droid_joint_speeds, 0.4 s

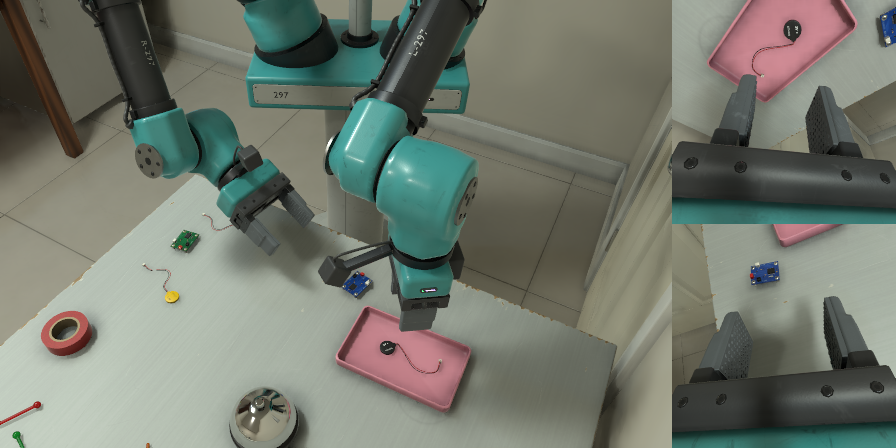R joints 5 47 107 103 35 19, 622 -82 73, 52 72 -47, 81 -59 -1, 63. L joints -15 60 67 -22 60 -53, 773 94 113, 1 -1 -100, -98 -18 0, 45. Camera 1184 35 666, -70 -6 -71, -7 100 -1

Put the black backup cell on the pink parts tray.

done
